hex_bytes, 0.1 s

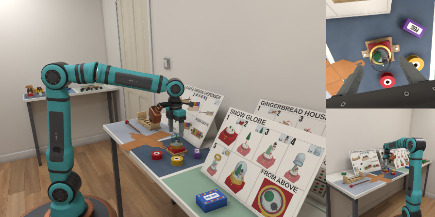R 46 437 1147, -1 100 0, 52 0 -85, 78. Camera 1366, -1 26 96, 100 4 0

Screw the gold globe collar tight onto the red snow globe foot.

7887B075180080080038F
